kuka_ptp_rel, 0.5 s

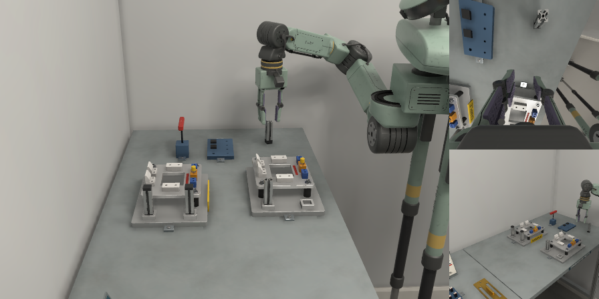R joints 81 108 -60 118 -58 106 -64, 566 -103 141, 0 1 -100, -94 -33 0, 36. Torso joints 570. Base. Camera 527 1350 669, 11 -91 -40, -99 -12 -1

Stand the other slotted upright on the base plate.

PTP_REL {A1 9.20, A2 -0.13, A3 -5.56, A4 -5.60, A5 -4.56, A6 -1.46, A7 -20.21}
SET_torso({t1 -1.1})
